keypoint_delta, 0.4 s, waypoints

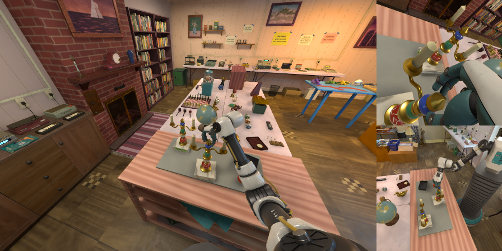R 116 493 529, 0 100 0, -60 0 80, 35, tips 15 21 125, 24 72 126, 6 71 125, -10 39 64, -21 39 59. Base. Camera 1556, 0 58 81, 100 0 0

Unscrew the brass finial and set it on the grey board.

R499501501458500495545500506t500500500i500500500m500500500r500501501l500500500 B500500500
